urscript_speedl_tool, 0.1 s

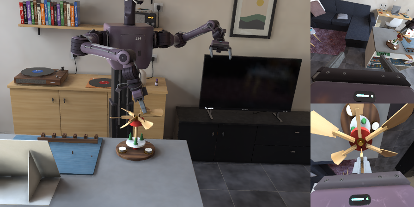R -21 619 1511, 36 93 2, -6 0 100, 7. L 446 434 2033, -1 53 -85, -100 -5 -2, 110. Base. Camera 855, 2 36 93, 100 -5 0

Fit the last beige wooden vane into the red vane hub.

speedl(in_tool([0.008, 0.002, 0.018, 0.00, 0.00, 0.00]), a=5) # right
rq_move(255) # right
speedl(in_tool([0.000, 0.000, 0.000, 0.00, 0.00, 0.00]), a=5) # left
rq_move(0) # left
set_base([0.000, 0.000, 0.00])
